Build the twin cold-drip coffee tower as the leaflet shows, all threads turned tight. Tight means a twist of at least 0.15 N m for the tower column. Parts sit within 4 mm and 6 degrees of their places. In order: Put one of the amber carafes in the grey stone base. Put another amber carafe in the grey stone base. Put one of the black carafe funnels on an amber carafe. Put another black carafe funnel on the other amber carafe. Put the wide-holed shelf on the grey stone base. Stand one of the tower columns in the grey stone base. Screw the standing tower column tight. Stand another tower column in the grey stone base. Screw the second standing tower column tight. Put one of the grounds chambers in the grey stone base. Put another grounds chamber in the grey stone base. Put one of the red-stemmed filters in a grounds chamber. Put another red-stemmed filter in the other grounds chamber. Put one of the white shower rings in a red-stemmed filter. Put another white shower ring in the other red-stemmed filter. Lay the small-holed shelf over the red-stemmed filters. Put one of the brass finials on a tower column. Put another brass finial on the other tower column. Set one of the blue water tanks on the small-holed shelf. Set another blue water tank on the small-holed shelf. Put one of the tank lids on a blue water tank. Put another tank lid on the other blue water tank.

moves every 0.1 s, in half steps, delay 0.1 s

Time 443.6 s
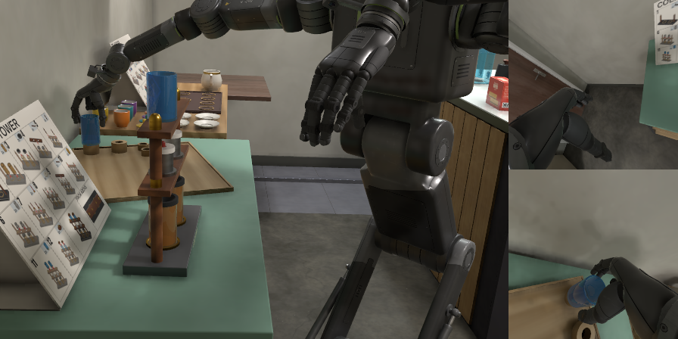C519 R381606666500600500408500538074t515502624i524591625m506591625r490540566l478539560e474524647 L532548439500600500569500572096t515512623i521394624m504394625r487393622l472396602e628492447

hold
Rt500505500i500494500m500495500
Rt500505500i500494500m500495500
Ri500494500m500495500
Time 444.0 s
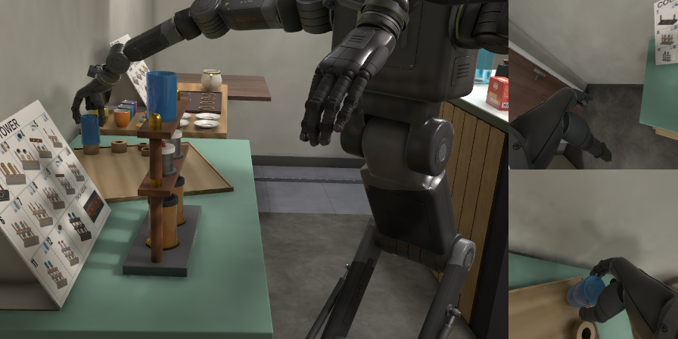C519 R381606666500600500408500538063t515507624i524585625m506586625r490540566l478539560e474524647 L532548439500600500569500573096t515512623i521394624m504394625r487393622l472396602e628492447

Rt500504500i500495500m500495500
Rt500504500i500495500m500495500
Rt500504500i500495500m500495500
Rt500504500i500501500m500495500
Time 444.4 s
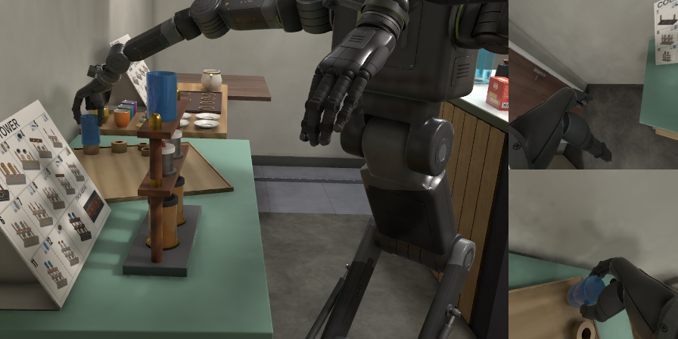C519 R381606666500600500408500538053t515511624i524579625m506579625r490540566l478539560e474524647 L532548439500600500569500572096t515512623i521394624m504394625r487393622l472396602e628492447

R504498498i499499500m500499500
Rt501512499i499494500m500496499r500500498l501501498
Rt501520497i499490499m500491497r500500497
R502488498t501522496i499489498m500489497r500500497l501500497
R502470498t501523496i499487498m500488497r500500497l501500497
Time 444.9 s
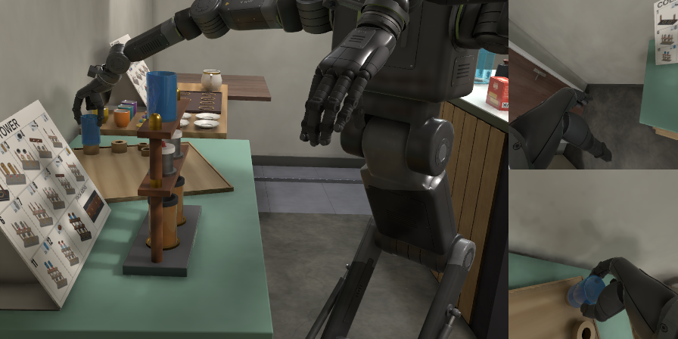C519 R381606666500600500407500538049t515514624i524578626m506578625r490540564l479540558e474524647 L532548439500600500569500572096t515512623i521394624m504394625r487393622l472396602e628492447

R504448496r500500497
R506432490500498500500r500500497l500500498
R510428474500496500500r500500497l500500498
R513434454500492500500
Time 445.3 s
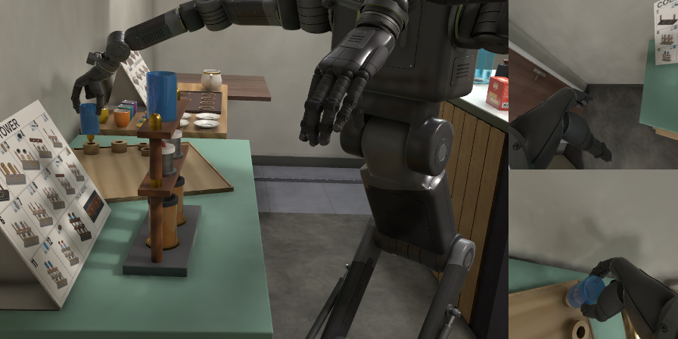C519 R381596664500600500407500537049t515514624i524577625m506578625r490540560l479539555e477519652 L532548439500600500569500572096t515512623i521394624m504394625r487393622l472396602e628492447

R513434434498490500500t502523496r500501497l500501498
R515430422498488500500
R516428418500486500500
R516428416500486500500r500501499l500501499
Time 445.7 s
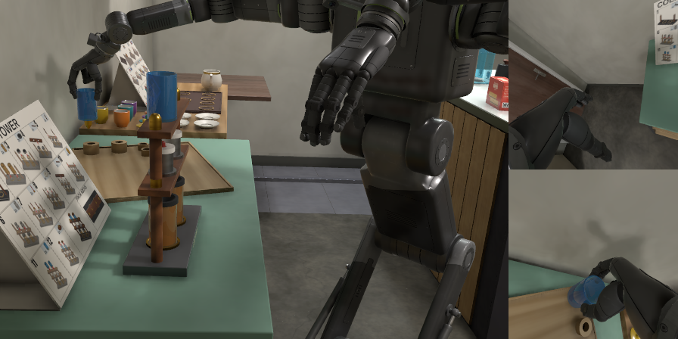C519 R384582650500600500405500530049t515514624i524577625m506578625r490541557l479540552e482515659 L532548439500600500569500573096t515512623i521394624m504394625r487393622l472396602e628492447

R518430416500486500500
R522432416500486500500
R526434413500486498500r500501499l500501499
R532438411498486498500
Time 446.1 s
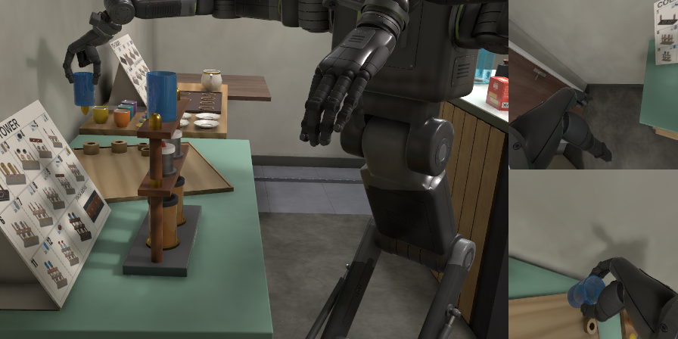C519 R388567632499600501402499520049t515514624i524577625m506578625r490541557l478541551e484514661 L532548439500600500569500572096t515512623i521394624m504394625r487393622l472396602e628492447

R538444411498484500500
R542448413500484500500
R546450411500484500500
R550454413500484498500
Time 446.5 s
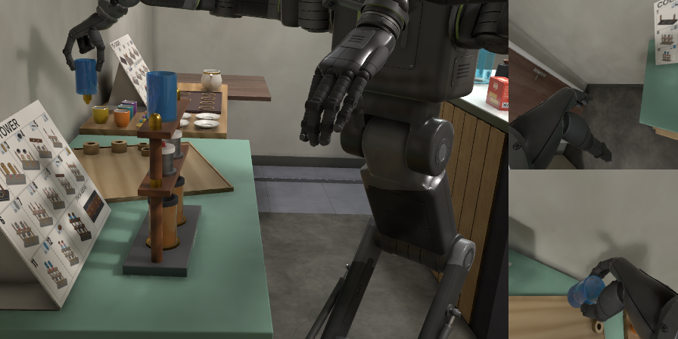C519 R396556613500600500400500509049t515514624i524577625m506578625r490542556l478542551e483513660 L532548439500600500569500572096t515512623i521394624m504394625r487393622l472396602e628492447

R554458411500484498500
R554458411500484500500
R554458413500484500500
R554458415500484498500
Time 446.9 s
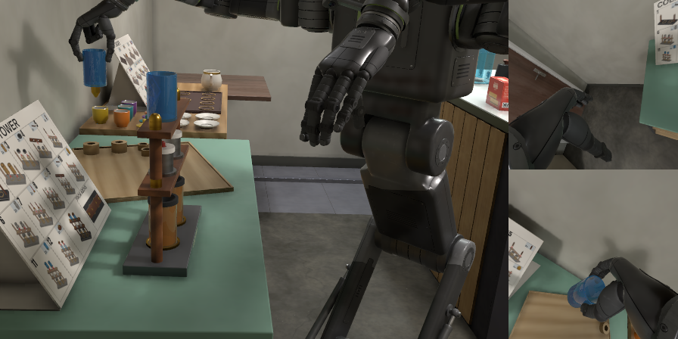C519 R407547594499600501400499497049t515514624i524577625m506578625r490542556l478542551e481513657 L532548439500600500569500572096t515512623i521394624m504394625r487393622l472396602e628492447

R554458413498484498500e475492466
R554458413498484500500e473486465 Le498496502
R556462415500484500500
R564462413500482500500
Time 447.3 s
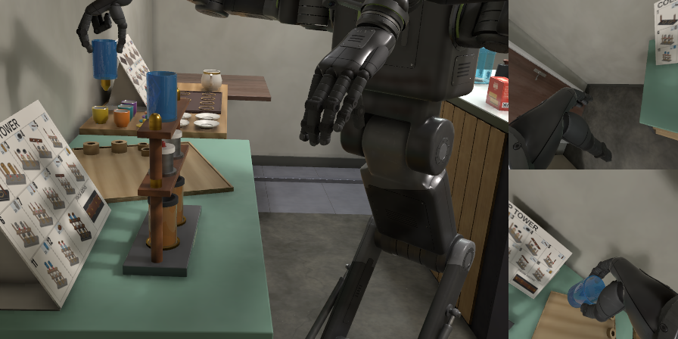C519 R418539576500600500401500485049t515514624i524577625m506578625r490542556l478542551e475512651 L532548439500600500569500572096t515512623i521394624m504394625r487393622l472396602e628491447

R568466415500482500500
R570474419500482500500
R576478421500482500500
R581484426500484498500e479480454
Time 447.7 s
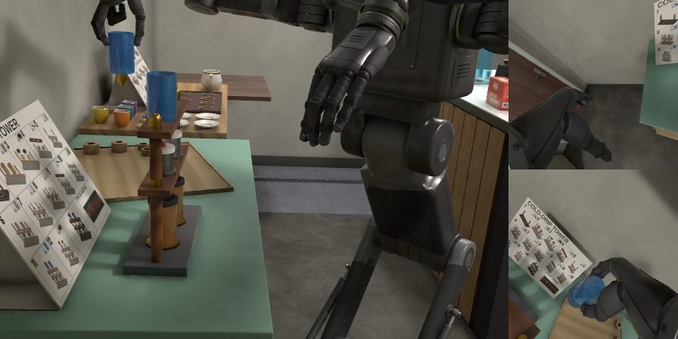C519 R433533558499600500404499472049t515514624i524577625m506578625r490542556l478542551e470509641 L532548439500600500569500572096t515512623i521394624m504394625r487393622l472396602e628491447

R583490430500484498500
R585492434500482500500
R583496440500482500500
R571498449500486500500
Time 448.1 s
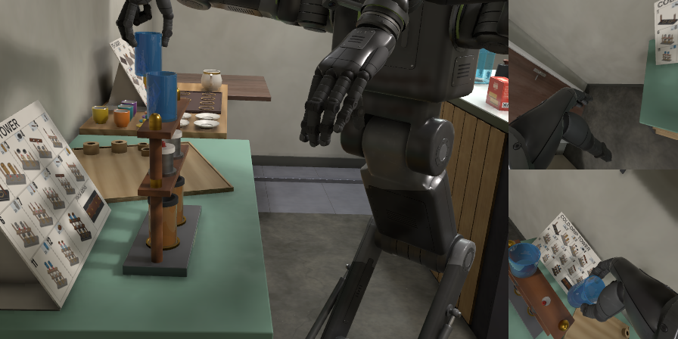C519 R450532543500600500408500460049t515514624i524577625m506577625r490542556l478542551e465505630 L532548439500600500569500572096t515512623i521394624m504394625r487393622l472396602e628491447

R555506461500490500500
R538518475500494498500
R520522488498496498500
R508516496
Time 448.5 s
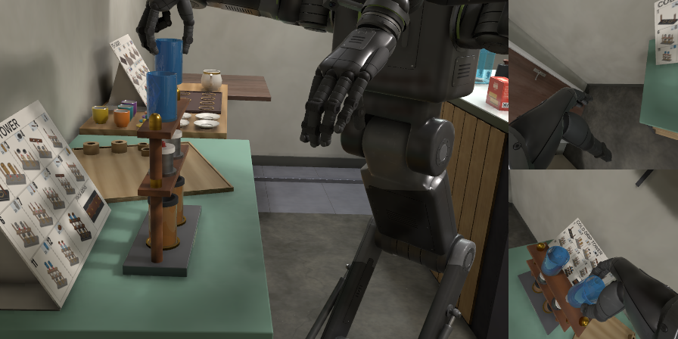C519 R461535535500600500411500454049t515514624i524577625m506577625r490542556l478542551e463505621 L532548439500600500569500572096t515512623i521394624m504394625r487393622l472396602e628491447

R504508502
R502502502500500500500
hold
hold
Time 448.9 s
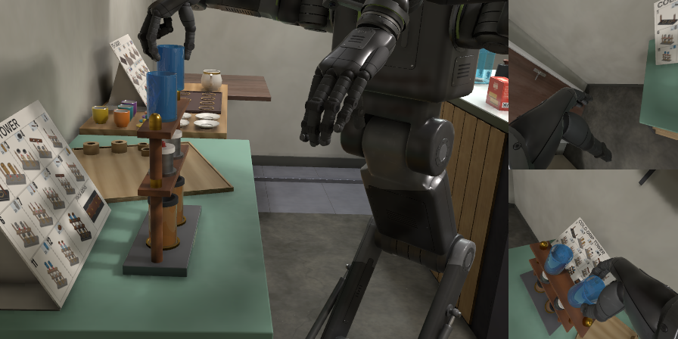C519 R461537535500600500412500453049t515514624i524577625m506578625r490542556l478542551e463506621 L532548439500600500569500572096t515512623i521394624m504394625r487393622l472396602e628491447

hold
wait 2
R502496504
R502496506
hold
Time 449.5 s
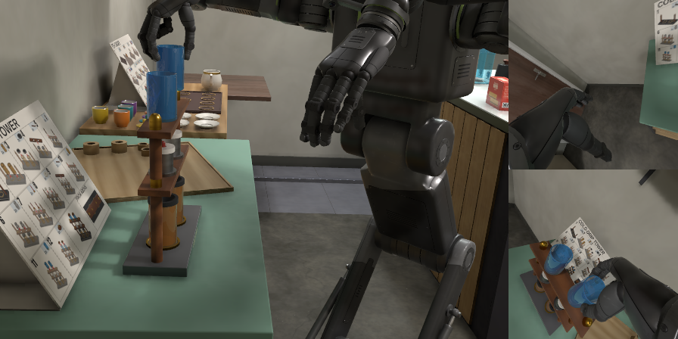C519 R461537535500600500412500453049t515514624i524577625m506578625r490542556l478542551e463506621 L532548439500600500569500573096t515512623i521394624m504394625r487393622l472396602e628491447

hold
Rt503523496r499501500
hold
hold
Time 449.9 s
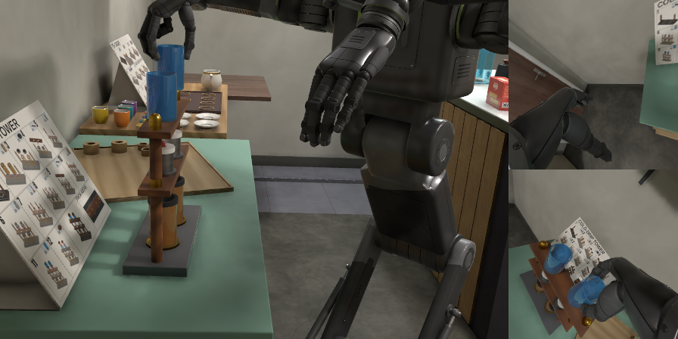C519 R461537535500600500412500453049t516514624i524577625m506577625r490542556l478542551e463506622 L532548439500600500569500572096t515512623i521394624m504394625r487393622l472396602e628491447

hold
hold
R502504500
R502514498
R502522500
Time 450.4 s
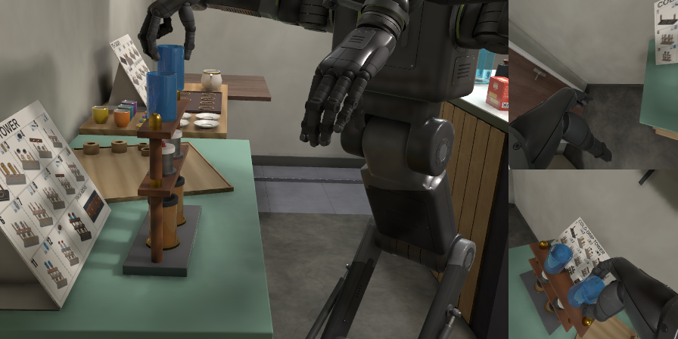C519 R461537535500600500412500453049t516513624i524577625m506577625r490543556l478542551e463506622 L532548439500600500569500572096t515512623i521394624m504394625r487393622l472396602e628491447

R502526502
R502528502
R502528502
R502522502t500523496e502500502
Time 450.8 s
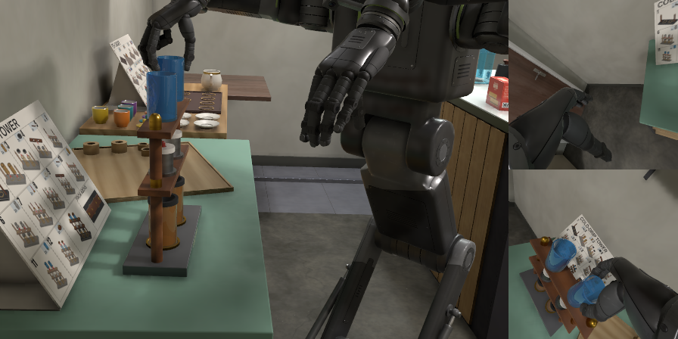C519 R461543535500600500412500453049t516513624i524577625m506577625r490543556l478542551e463508622 L532548439500600500569500572096t515512623i521394624m504394625r487393622l472396602e628491447

R502512500
hold
hold
hold
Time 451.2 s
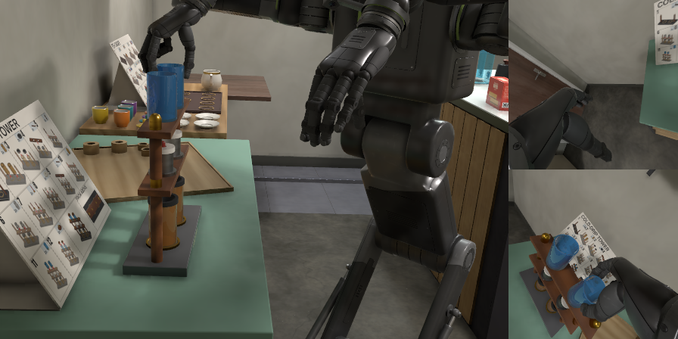C519 R461546535500600500412500453049t516514624i524577625m506577625r490543556l478542551e463509623 L532548439500600500569500573096t515512623i521394624m504394625r487393622l472396602e628492447

R502502502t501517498i499491499m500492499
Rt500506500i500497500m500497500
Rt500499500i500501500m500501500
Rt500499500i500501500
Rt500499500i500502500m500502500
R502498502t500498500i500502500m500502500
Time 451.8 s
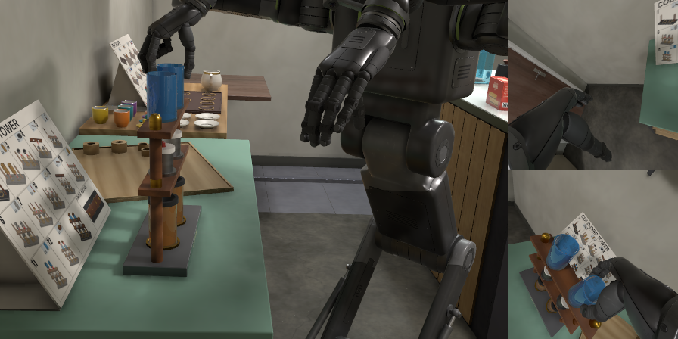C519 R461547535500600500412500453053t515511624i524579626m506579625r490543556l478542551e463509623 L532548439500600500569500572096t515512623i521394624m504394625r487393622l472396602e628492447

R502480502t500495500i500506500m500506500r500499501l500499501
R500460502t500495500i500506500m500506500r500498504
R494446500t500497500m500505500r500499504l501498505
R486442500r500499507l501499503
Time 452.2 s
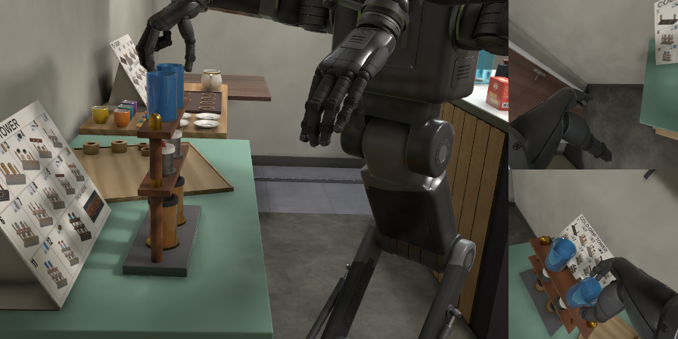C519 R460542535500600500412500453063t515507625i524585626m506585625r490541558l478541552e463508623 L532548439500600500569500572096t515512623i521394624m504394625r487393622l472396602e628492447

R480460514502502500500t500501500l501499506
R477488530r500499505
R479506540500502500500r500500502l500499504
R483514544r500500501
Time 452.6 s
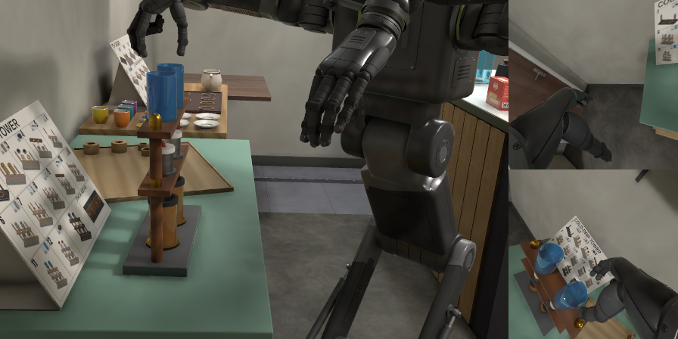C519 R456536539500600501411501454064t515507625i524586626m506586625r490540565l479539558e463506625 L532548439500600500569500572096t515512623i521394624m504394625r487393622l472396602e628492447

R487516544500502500500
R489518542500502500500
R489520540l501500500
R489522544500502500500
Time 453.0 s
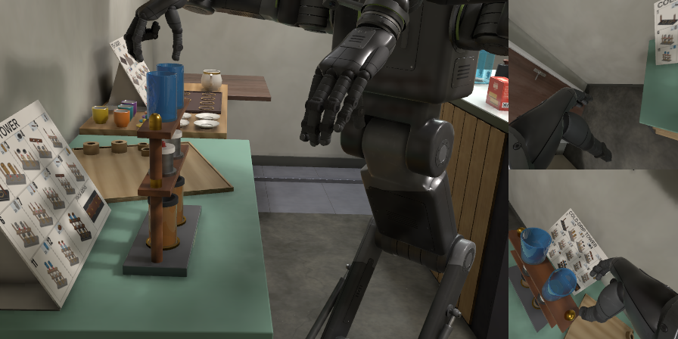C519 R452540548501600500411501455064t515507625i524586626m506586625r490540566l478539560e467509635 L532548439500600500569500573096t515512623i521394624m504394625r487393622l472396602e628492447

R487524550
R483530560500502500500
R479538576500502500500
R476546588500504500500
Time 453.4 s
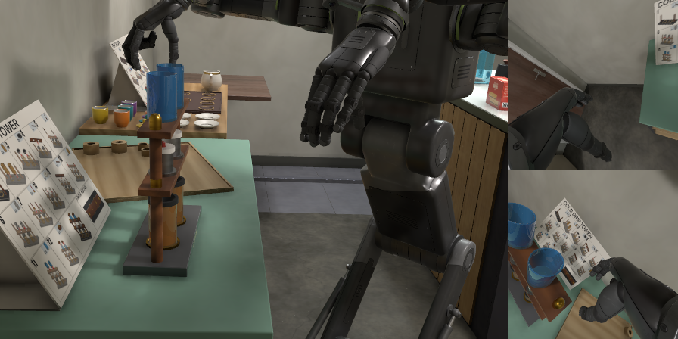C519 R448546560501600500410501457064t515507625i524586626m506586625r490540566l479539559e473512646 L532548439500600500569500572096t515512623i521394624m504394625r487393622l472396602e628492447

R474548595
R474548595500504502500
R476550592
R476550592500504500500
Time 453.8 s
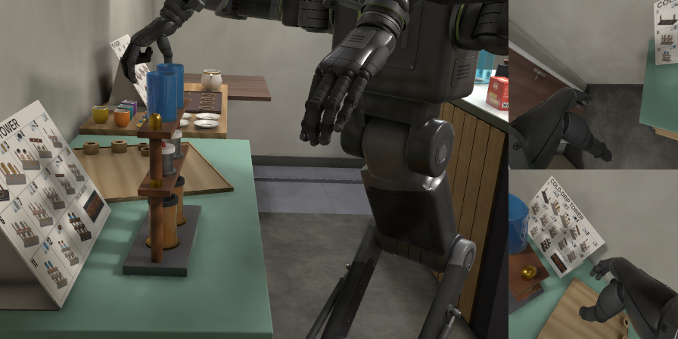C519 R442557580500600500409500459064t515507625i524586626m506586625r490540566l479539559e487514664 L532548439500600500569500572096t515512623i521394624m504394625r487393622l472396602e628492447

R478550594500504500500e569504551
R484550594500504500500
R488552592
R492552594500504500500
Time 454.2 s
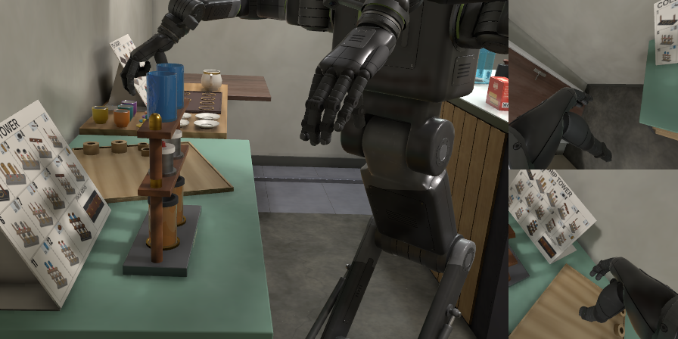C519 R438569601501600500408501461064t515507625i524586626m506586625r490540566l479539559e502515675 L532548439500600500569500572096t515512623i521394624m504394625r487393622l472396602e628491447

R498552594
R502552592500504502500e558498523
R506552592e552502517
R506554594500504500500
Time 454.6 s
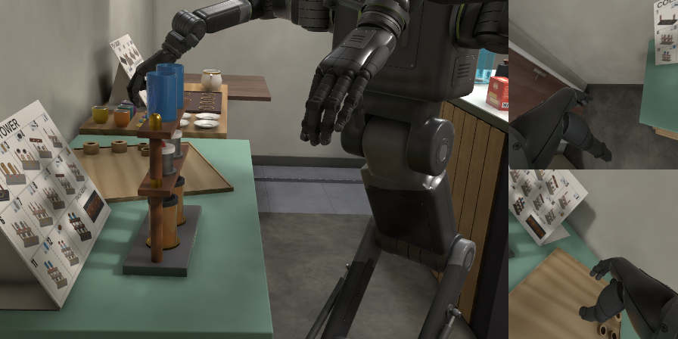C519 R437581621500600500407500464064t515507625i524586626m506586625r490540566l479539559e515513680 L532548439500600500569500572096t515512623i521394624m504394625r487393622l472396602e628491447

R508554594
R508554592502504500500
R506554594e522498506
R506552592500504500500e518506504 Le500506498
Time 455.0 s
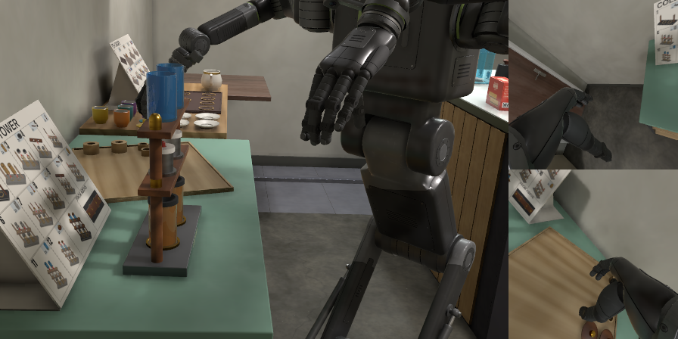C519 R438593642500600500406500466064t515507625i524586626m506586625r490540566l479539559e523512683 L532548440500600500569500572096t515512623i521394624m504394625r487393622l472396602e628491447

R508552592e516516504
R508552592500504502500e518534504
R506548584e520550502
R505544570502502500500e520556500
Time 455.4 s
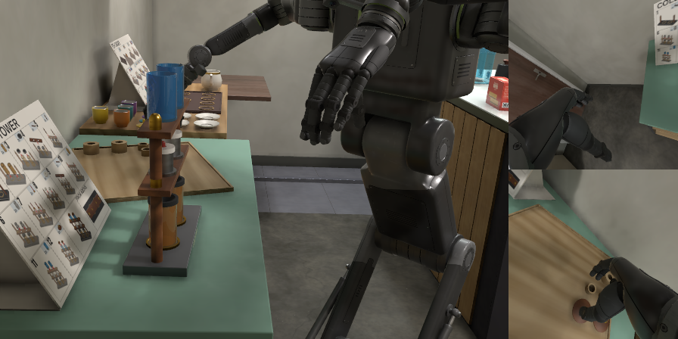C519 R440605662500600499405500469064t515507625i524586626m506586625r490540566l479539559e527516683 L532548440500600500569500572096t515512623i521394624m504394625r487393622l472396602e628492447

R503540548
R502538524
R500526508
R500514502
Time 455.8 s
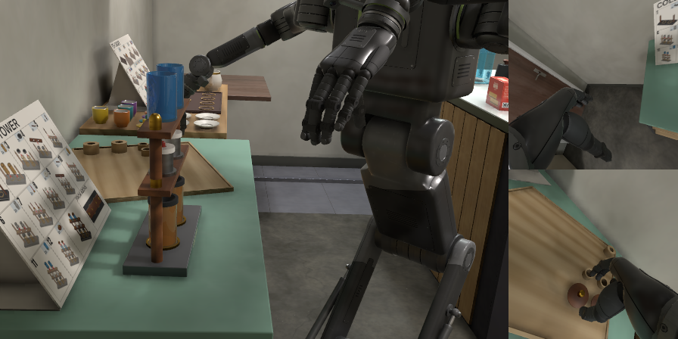C519 R440614672500600500405500469064t515507625i524586626m506586625r490540566l479539559e530527683 L532548440500600500569500572096t515512623i521394624m504394625r487393622l472396602e628492447

R500506498
R500500498
hold
hold
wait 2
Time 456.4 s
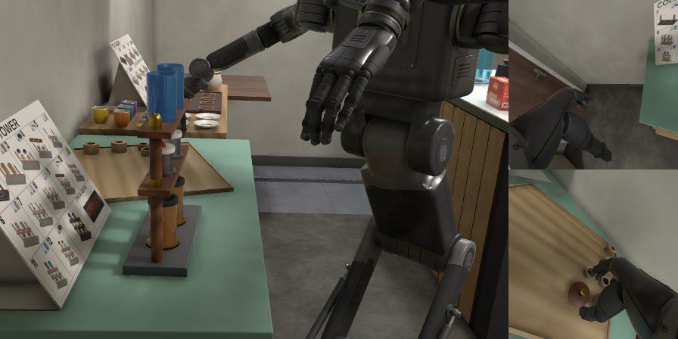C519 R440616672500600500405500469064t515507625i524586626m506586625r490540566l479539559e529528682 L532548440500600500569500573096t515512623i521394624m504394625r487393622l472396602e628492447

R498498494
hold
hold
hold
R500512498t500504500i499496500m500495500
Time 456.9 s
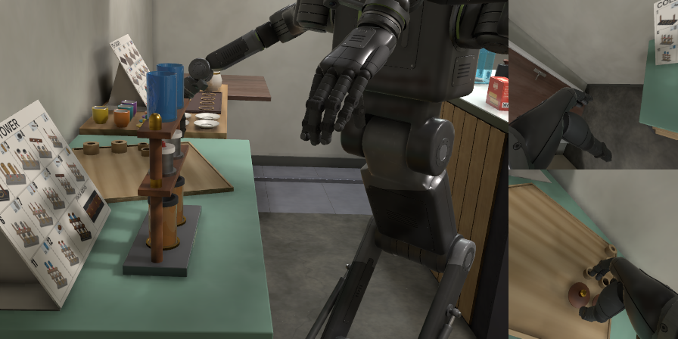C519 R440616671500600500405500469064t515507625i524586626m506586625r490540566l479539559e529528682 L532548440500600500569500572096t515512623i521394624m504394625r487393622l472396602e628492447

R500526498t500510500i499490500m500490500
R500532496t500511500i500488500m500488500
R500532496t500511500i500489500m500489500
R500524498t500504500i500495500m500495500
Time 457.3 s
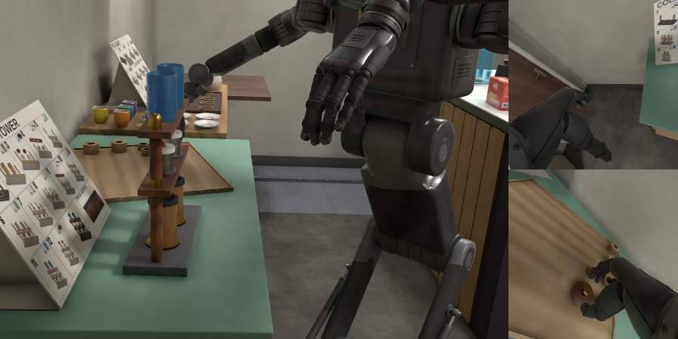C519 R440621671500600500405500469047t515516625i523577626m506577625r490540566l479539559e528532682 L532548440500600500569500572096t515512623i521394624m504394625r487393622l472396602e628492447

R500512498t500503500i500497500m500497500
R502504498t500499500
Rt500506499i500495499m500496499r500500499l500500499
Rt500502500i500499500m500499500r500500501l500500501
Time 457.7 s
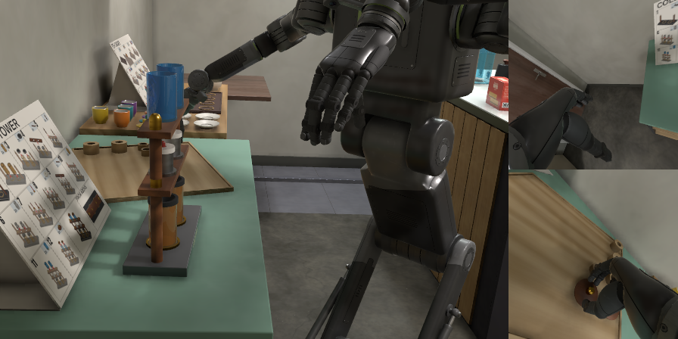C519 R440625671500600500405500469036t515521625i524571626m506571625r490540566l479539559e527535681 L532548440500600500569500572096t515512623i521394624m504394625r487393622l472396602e628492447

Rt500506499i500498499m500497499r501500500l500501500
Rt499501500i500498500m500498500r500500501l500500501
Rt499504500i500496500m500496500
Rm500496501
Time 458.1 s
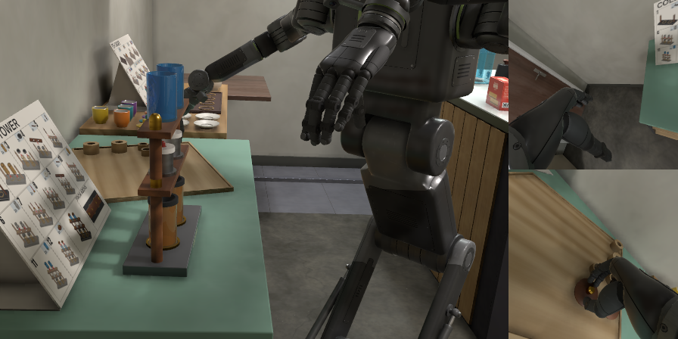C519 R440625672500600500405500469027t515525624i524567625m506568625r490540566l479539560e528535681 L532548440500600500569500573096t515512623i521394624m504394625r487393622l472396602e628492447

Rt500504500i500496500m500496500
Rt500504500i500496500m500495500
Rt500504500i500496500m500495500
Rt500504500i500496500m500495500
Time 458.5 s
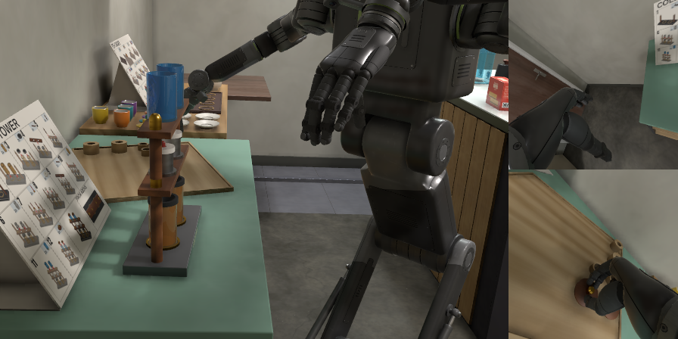C519 R440625672500600500405500469017t515530624i524562625m506562625r490540566l478539560e528535681 L532548440500600500569500572096t515512623i521394624m504394625r487393622l472396602e628492447

Rt500504500i500496500m500495500
Rt500504500i500496500m500495500
Rt500499500i500495500m500499500
Rt500503499i500499500m500498499
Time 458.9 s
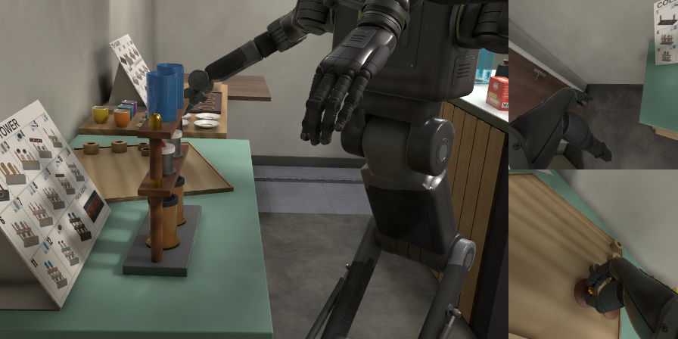C519 R440625671500600500405500469010t515533625i524558626m506557626r490540566l478539560e528535681 L532548440500600500569500572096t515512623i521394624m504394625r487393622l472396602e628492447

Rt501509498i499498499m500496498r500500498l501500498
Rt501512497i499498499m500495498r500500497l501500497
Ri499496498r500500497
R500494498i499494498m500494497r500500497l501500497
